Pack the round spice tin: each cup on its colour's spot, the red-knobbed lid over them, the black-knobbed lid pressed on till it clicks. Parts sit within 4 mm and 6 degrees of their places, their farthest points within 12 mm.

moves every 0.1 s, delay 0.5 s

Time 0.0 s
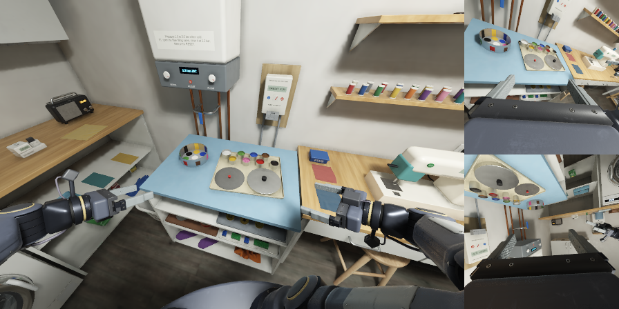C540 R560604324429537560434497425110e554536247 L429603328560541568580465451110e424540227 E492540

hold
B503501504
B510505513
B519511526
R498500502 L498501502 B528516540
B535520550
B541525559
B546528566
B549530571
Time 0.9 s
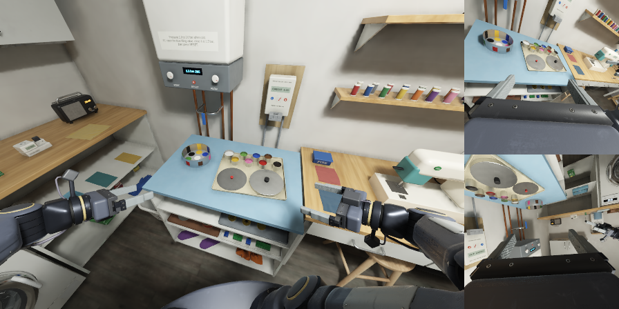C540 R559604324429536560434497425110e553536248 L429602328560541568580465451110e423540228 E492540

B550531573
B550532575
B547529570
B545527565
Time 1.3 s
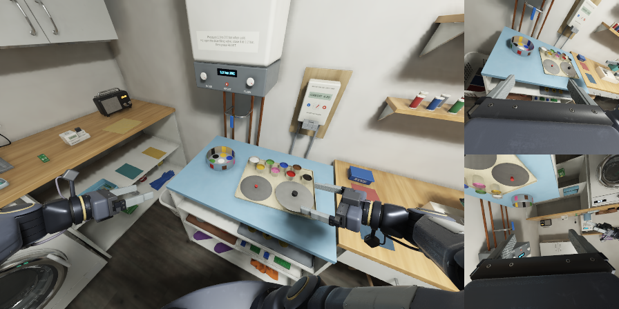C540 R560604324429537560434497425110e554536247 L429603328560541568580465451110e424540227 E492540

B540524558
B532519547
B525514537
B516509523
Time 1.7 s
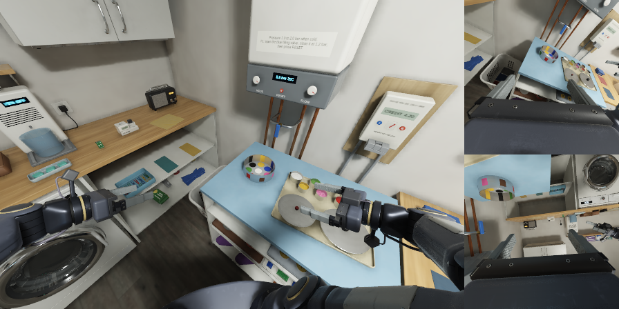C540 R560604324429537560434497425110e555536246 L429603328560541568580464451110e425540227 E492540

B507504509
hold
hold
hold
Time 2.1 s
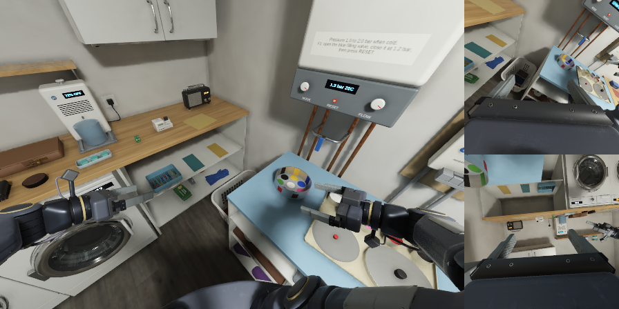C540 R560604324429537560434497425110e555536246 L429603327560541568580464451110e425540227 E492540

hold
hold
hold
E499500
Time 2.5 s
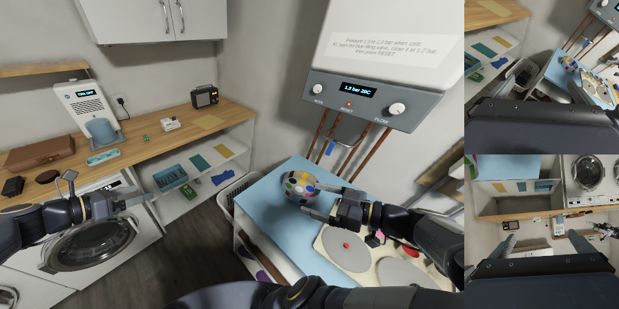C540 R560604324429537560434497425110e554536247 L429603328560541568580465451110e424540227 E492540

E483501
E455502
E423504
E400505
E397505
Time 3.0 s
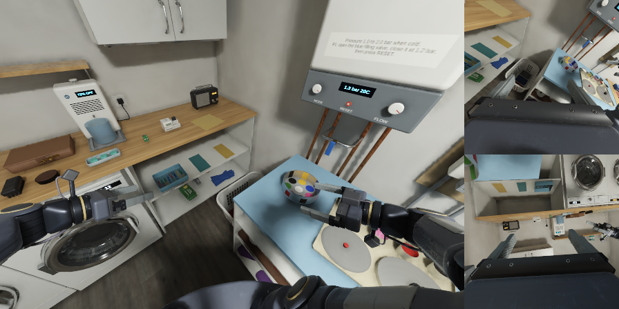C540 R560604324429537560434497425110e554536247 L429603328560541568580465451110e424540227 E492540

E414504
E447503
hold
hold
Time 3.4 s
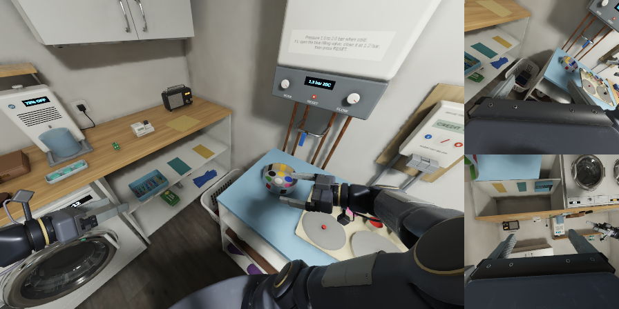C541 R532603336416537539457497410110e548536261 L405602305540541582590465474110e428539207 E476540

hold
hold
hold
hold
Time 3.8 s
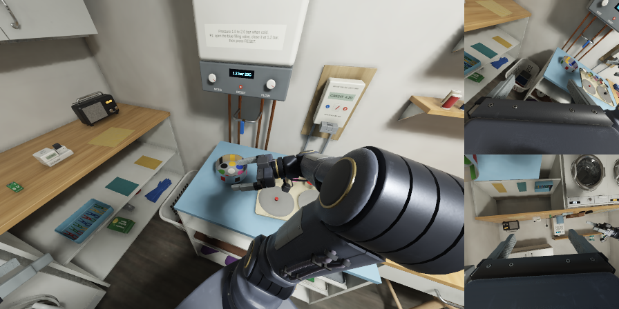C541 R500603341408537513485497401110e537535273 L388602275515541590594465501110e437539187 E459541

R503503504500499498500
R506507509500499496491
R511514516500498492500
R515520523501497488481
R520525531501496485500
R523529536501496483482
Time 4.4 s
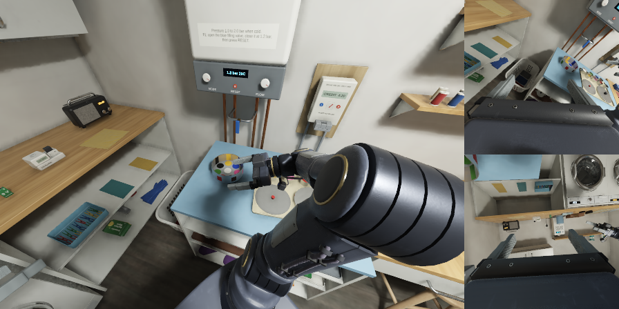C541 R499603342408537512486497401110e537535275 L387602273514541590593465502110e438539187 E459541

R524530537501496482500
R524530537501495482491
R524529536501495482500
R525529537501496481490
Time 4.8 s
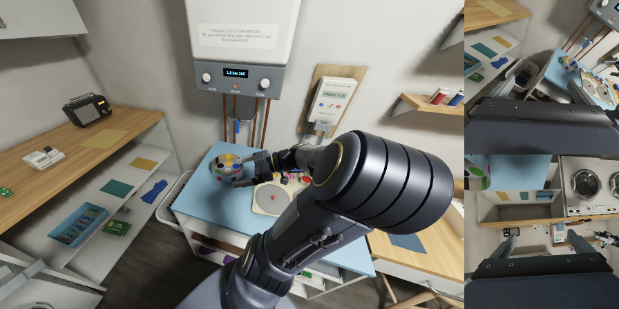C541 R504610350414550509490500401092e541536285 L387602273514541590593465502110e438539187 E459541

R525528537501496482500
R526528537501496482491
R526529537502496482500
R525528536502496482490
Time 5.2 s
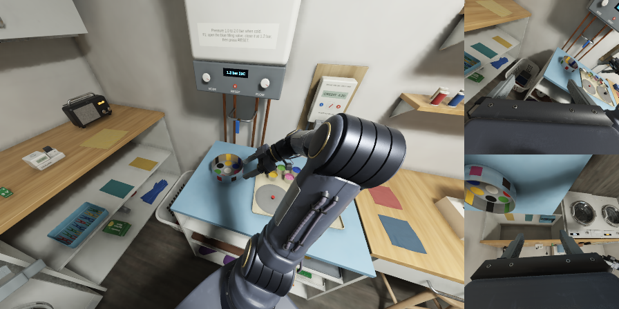C541 R515624366429571503498503400072e546540302 L387602273514541590593465502110e438539187 E459541

R525527536501495482500
R526527537501495482491
R526526536501496482500
R525525534501496482494e493525531
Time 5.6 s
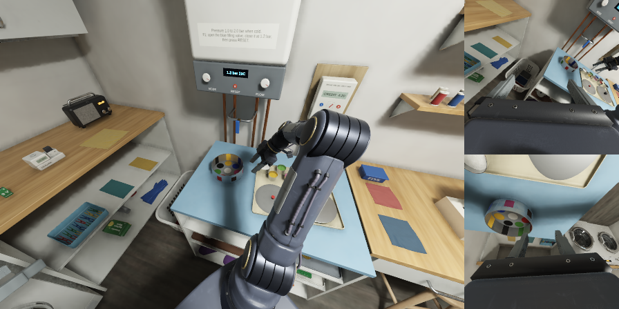C541 R526637383451587500506503400053e548547318 L387602273514541590593465502110e438539186 E459541

R520520528501496485500
R516515521501497488500
R511509514501498491500
R508506509501499495500
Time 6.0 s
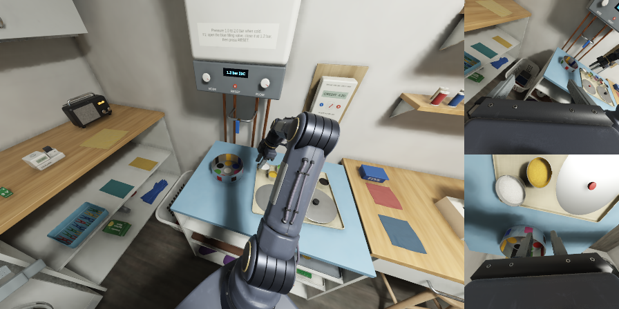C541 R537649400476597499514502401034e545557333 L387602273514541590593465502110e438539186 E459541

R505503505
R502501501501500499497
R501499500500500499497
R500499499500500500500
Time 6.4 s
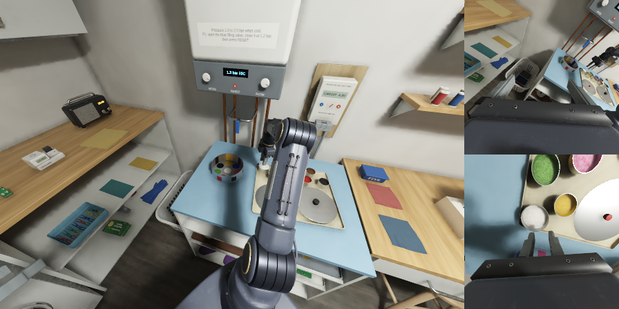C542 R545657412497600499519500402028e542565342 L387602273514541590593465502110e438539186 E459541

hold
hold
hold
hold
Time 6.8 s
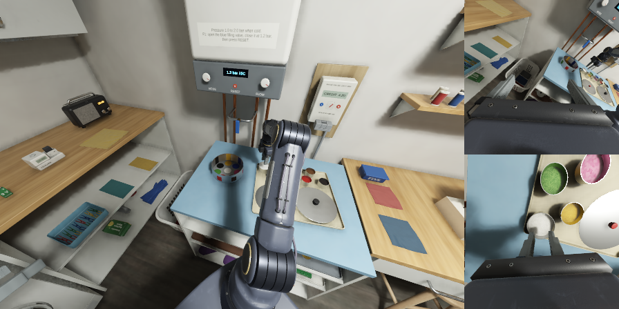C542 R546659414500600500520500402027e542566344 L387602273514541590594465502110e438539186 E459541

hold
hold
hold
R500498498
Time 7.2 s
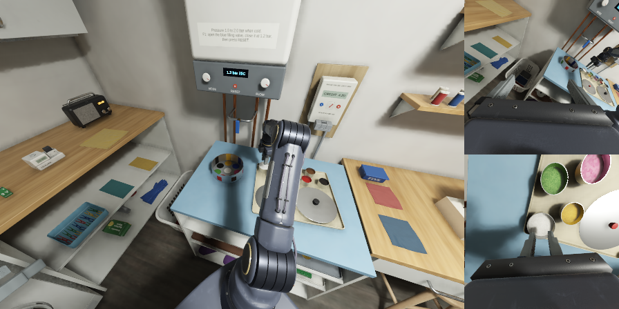C542 R546659414500600500520500402025e542566344 L387602273514541590593465502110e438539186 E459541

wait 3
R502503499
R503507499
R504512500
R504515500
R503516500
R502513499
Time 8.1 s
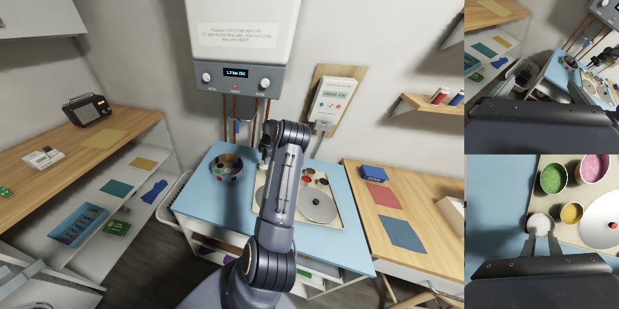C542 R546659414500600500520500402025e542567344 L387602273514541590593465502110e438539186 E459541

R501510499
R500505498500500500523
R500502499
R500501499
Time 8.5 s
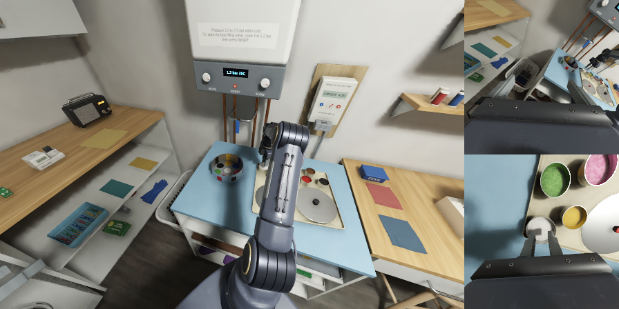C542 R548665414500600500520500402025e542570346 L387602273514541590593465502110e438539186 E459541

hold
hold
hold
hold
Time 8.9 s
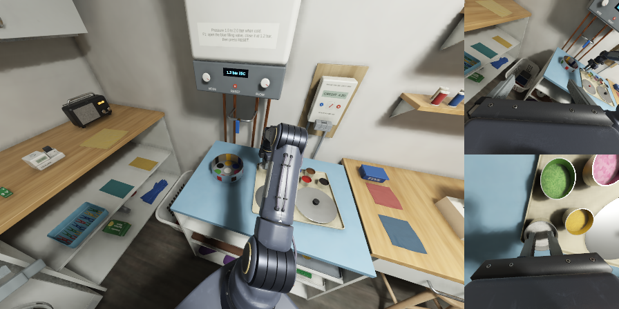C542 R548669414500600500520500402025e543571347 L387602273514541590593465502110e438539186 E459541

hold
hold
R500493499
R500486499
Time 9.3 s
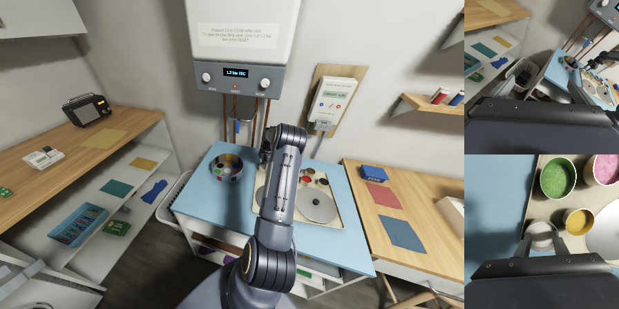C542 R548670414500600500520500402043e543571347 L387602273514541590593465502110e438539186 E459541

R500476499
R499467499
R494462499
R487465499500498500500
R481474499500493500500
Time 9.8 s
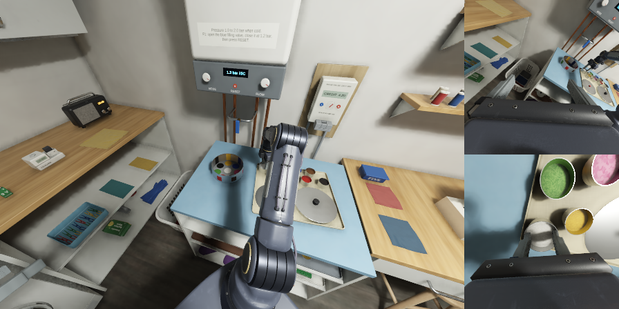C542 R548667414500600500520500402043e542570346 L387602273514541590593465502110e438539186 E459541

R477485499500487500500
R472491498500484500500
R468494498500483500500
R463496498500482500500
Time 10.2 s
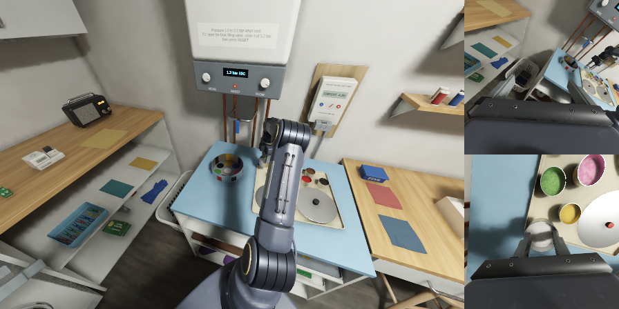C542 R545652414500600500521500402043e541564342 L387602273514541590593465502110e438539186 E459541

R462498498500482500500
R462500498500482500500
R462500498500483500500
R461500498500483501500e492503505
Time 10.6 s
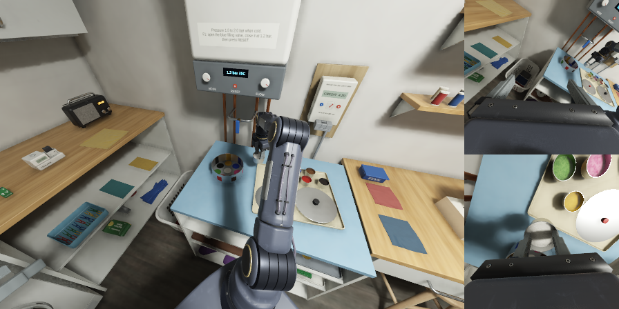C542 R533648414500600500542500409043e537562341 L387602273514541590593465502110e438539186 E459541

R463501498500482501500
R464503499500483500500
R465504499500484500500
R473504498501486500500
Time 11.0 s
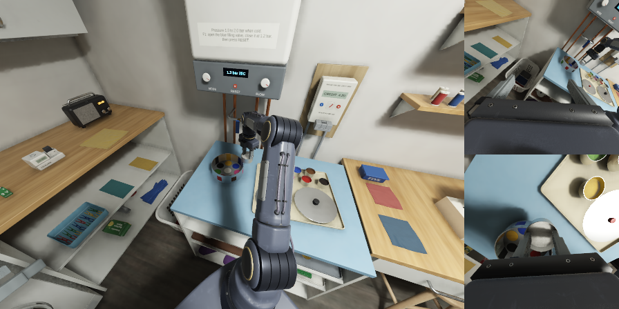C542 R516648413501600500565499424043e532562342 L387602273514541590593465502110e438539186 E459541

R480504498501489501500
R486503499500493501500
R491501500500496500500
R494500499
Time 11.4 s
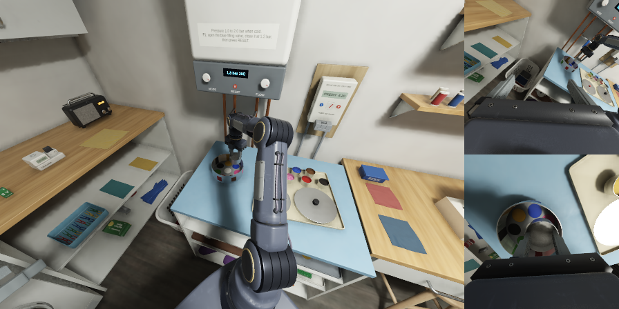C542 R500650413500600499583499444043e527565345 L387602273514541590593465502110e438539186 E459541

R498500499500499500500
R500499499
hold
hold
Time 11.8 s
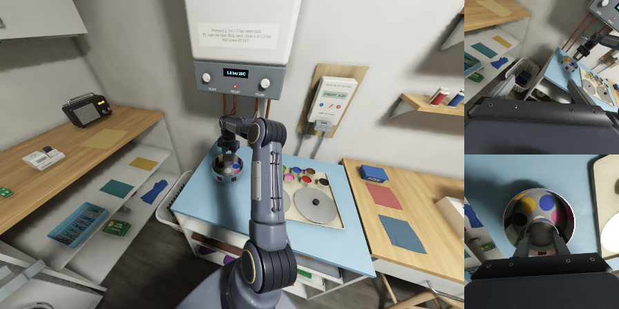C542 R493652413500600500589500454043e525566346 L387602273514541590593465502110e438539186 E459541

hold
R500499499
hold
hold
hold
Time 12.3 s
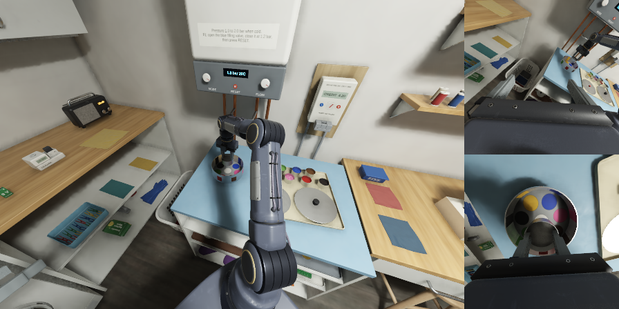C542 R493652413500600500589500455043e524566346 L387602273514541590593465502110e438539186 E459541

hold
R501502499
R501506499
R501509500
R500511500
R500512499
R500512498
R500512499
R500512499
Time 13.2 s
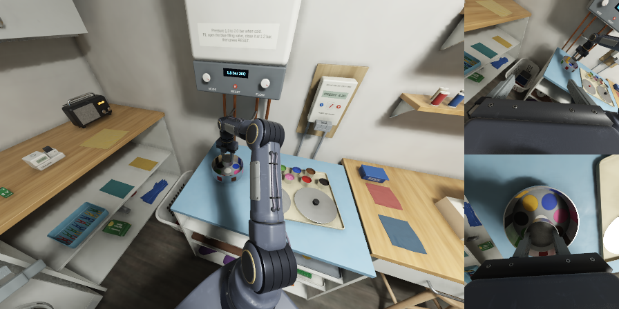C542 R493655413500600500589500455043e524568347 L387602273514541590593465502110e438539186 E459541

R500512500
R501512499
R501512499
R500509499
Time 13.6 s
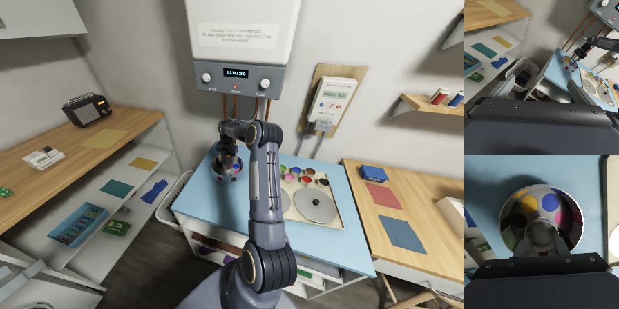C542 R493661413500600500589500455043e523570348 L387602273514541590593465502110e438539186 E459541

R500506499
R501504499
R501503499
R500502499
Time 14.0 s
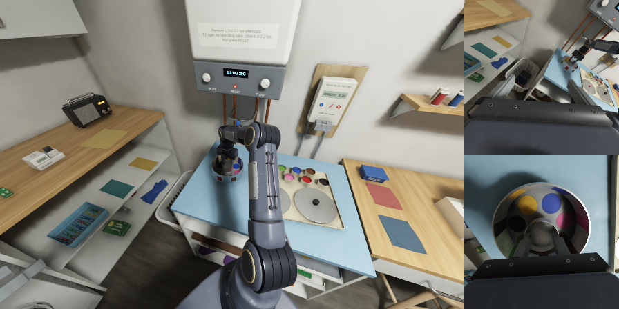C542 R493667413500600500589500455043e523572350 L387602273514541590593465502110e438539186 E459541

hold
R500500499500500500493
hold
R500501499
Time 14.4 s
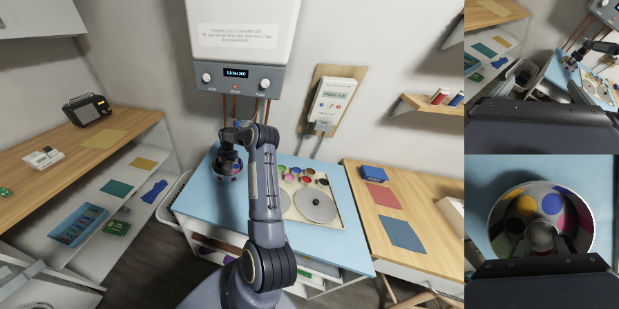C542 R493670413500600500589500455043e523573351 L387602273514541590593465502110e438539186 E459541

hold
hold
hold
hold
hold
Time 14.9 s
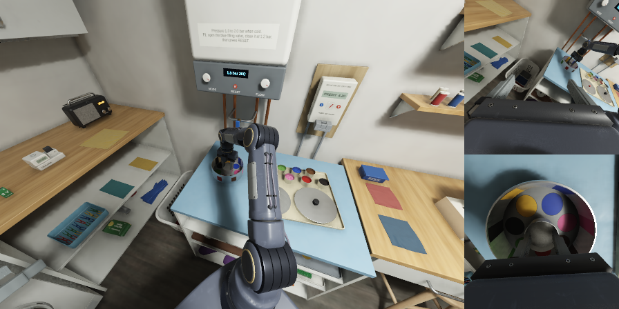C542 R493670413500600500589500455036e522574351 L387602273514541590593465502110e438539186 E459541

R501494500
R501488500
R500478499
R502471498
R510471497
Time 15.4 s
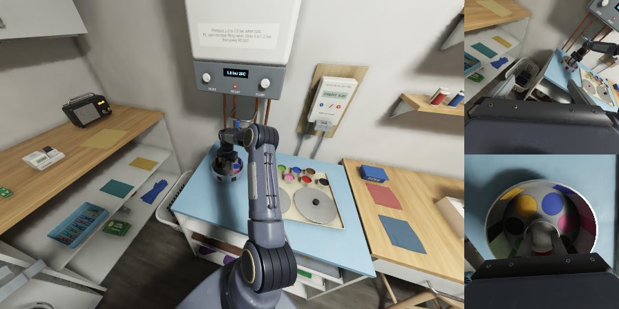C542 R493670413500600500589500455036e523574351 L387602273514541590593465502110e438539186 E459541

R519477494500500500494
R533484491
R544490489500500500491e526487486
R549496488
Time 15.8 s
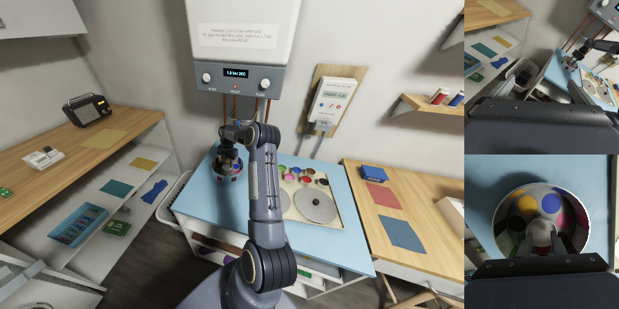C542 R493662413500600500589500455036e523570349 L387602273514541590593465502110e438539186 E459541

R549499487500499500496
R549499487
R550500487500499500496
R550501487
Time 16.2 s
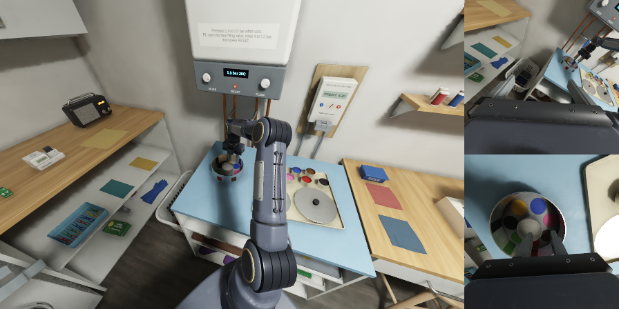C541 R507655410500600500589500455027e532563343 L387602273514541590593465502110e438539186 E459541

R548503487500500500497
R546506488
R544510488
R534510491500499499500
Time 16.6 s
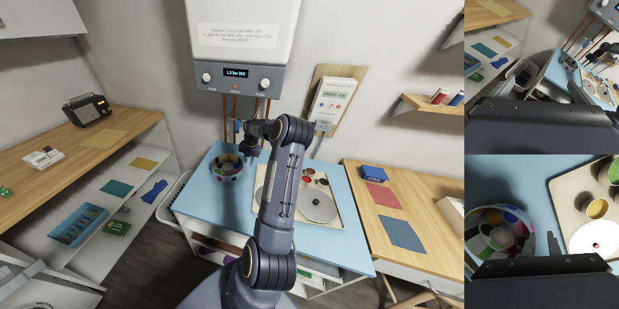C541 R528654405500600500590500456019e541559337 L387602273514541590593465502110e438539186 E459541

R524510493500499499497
R516508495
R511506496
R507503498
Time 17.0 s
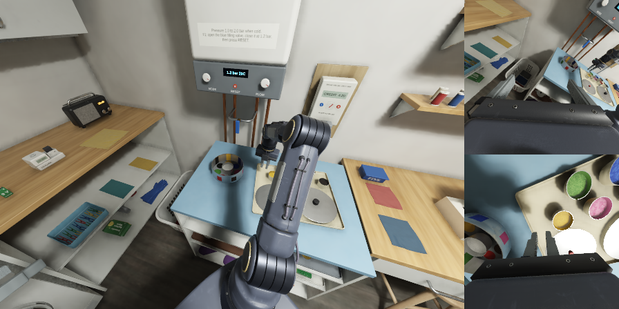C541 R548658400500600500590500456016e548558333 L387602273514541590593465502110e438539186 E459541

R503501498
R501500499
hold
hold
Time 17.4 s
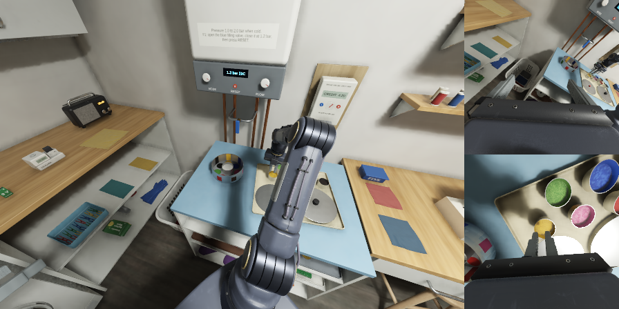C541 R557661398500600500590500457013e550559333 L387602273514541590593465502110e438539186 E459541

hold
R500504499
R500509499500500501500
R501513499
R501514499
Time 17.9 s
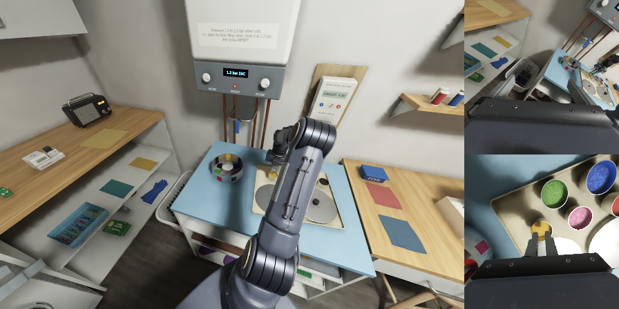C541 R558662398500600500590500457013e551559333 L387602273514541590593465502110e438539186 E459541

R500511499
R500507499500500500515
R500503499
hold
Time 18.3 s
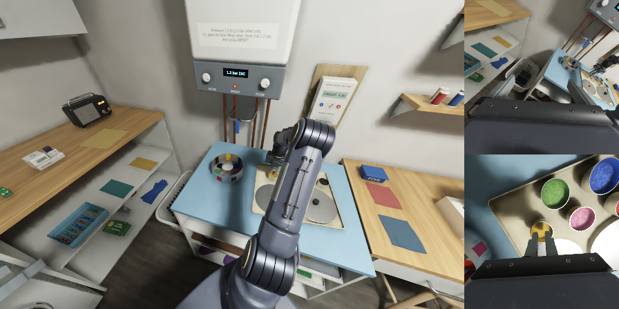C541 R558666398500600500590500457013e551561335 L387602273514541590593465502110e438539186 E459541

hold
hold
hold
hold
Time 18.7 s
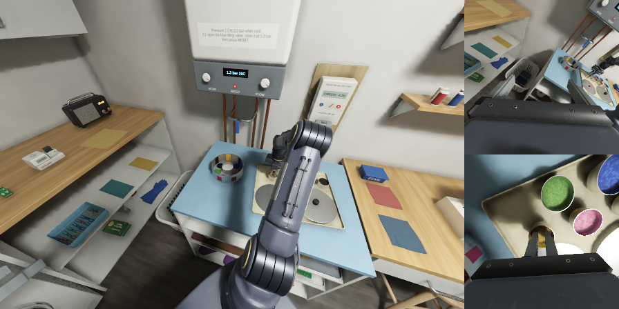C542 R558670398500600500590500457013e551563336 L387602273514541590593465502110e438539186 E459541

hold
hold
R500494499
R500486499
R500474499
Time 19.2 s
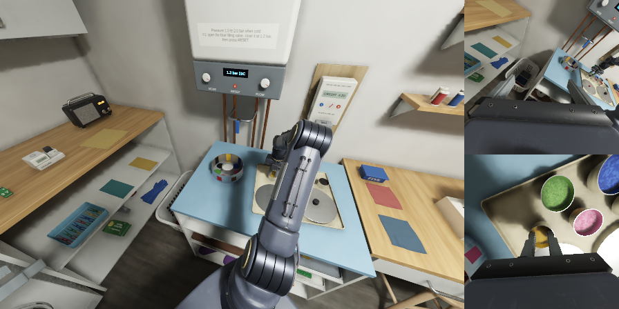C542 R558670398500600500590500457024e551563336 L387602273514541590593465502110e438539186 E459541

R499465500
R493463503e498488488
R484466507e496492492
R471475514
R459485519
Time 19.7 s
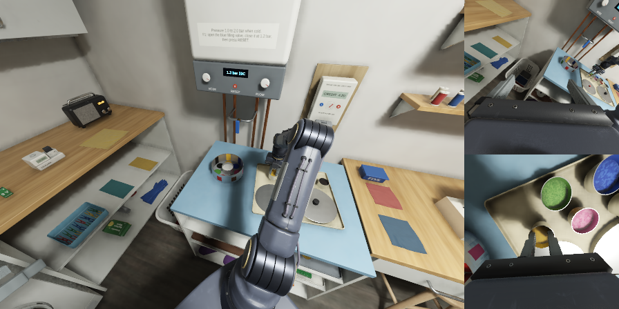C542 R558664397500600500590500457024e551560334 L387602273514541590593465502110e438539186 E459541

R453493522
R451498523
R451500523
R452499523
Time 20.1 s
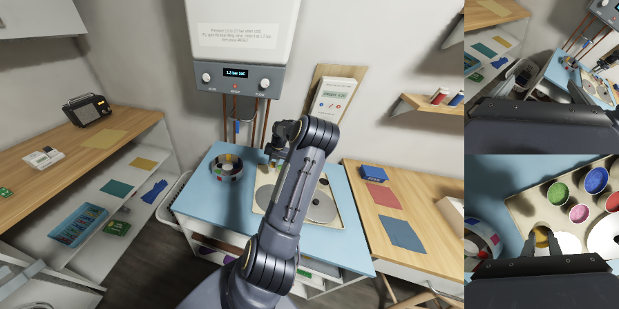C541 R550650401500600500590500457024e548556331 L387602273514541590593465502110e438539187 E459541

R452499523
R452501522
R452503522
R456504520
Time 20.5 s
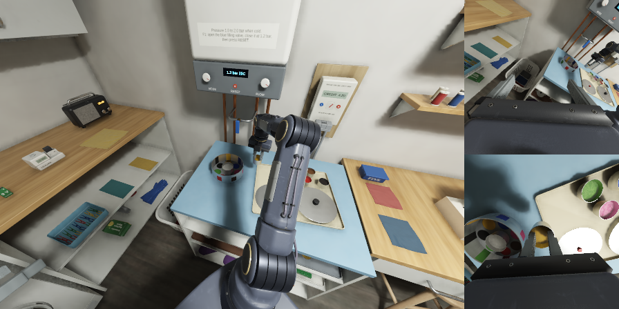C542 R529648411500600500590500457024e540561339 L387602273514541590594465502110e438539186 E459541

R465505516
R473505512
R482504509
R487503506
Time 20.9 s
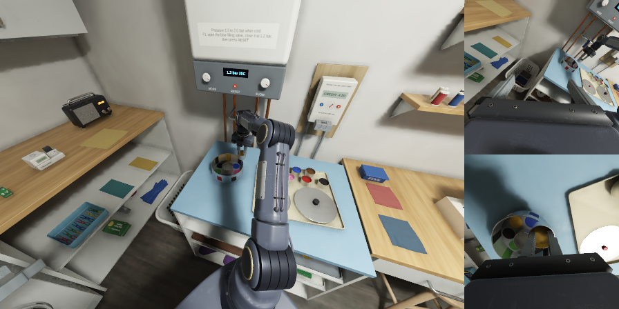C542 R508649422500600499590500457024e529570349 L387602273514541590594465502110e438539186 E459541

R493502503
R497500501
hold
R500499499
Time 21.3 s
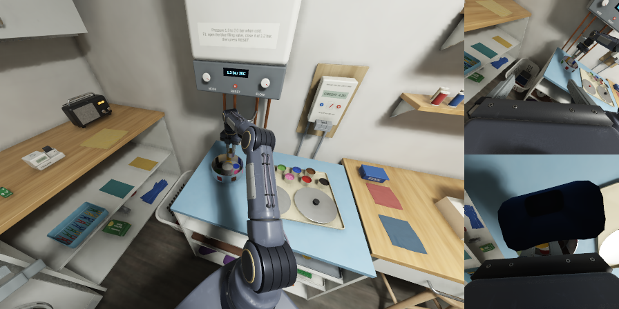C542 R495652427500600500590500457024e520579354 L387602273514541590593465502110e438539186 E459541

hold
hold
R500502498
R500506498
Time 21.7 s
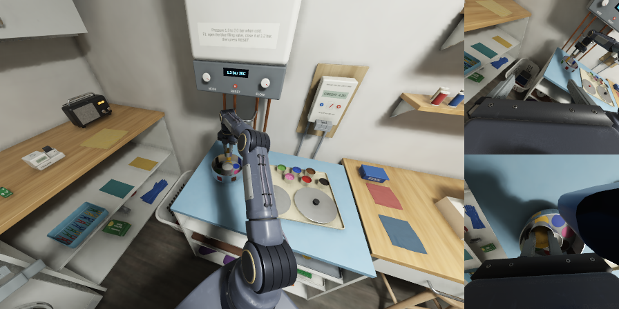C542 R493653429500600500590500457024e518581355 L387602273514541590593465502110e438539186 E459541

R500509498
R500511499
R501512499
R501512499
R500511499
R500511499
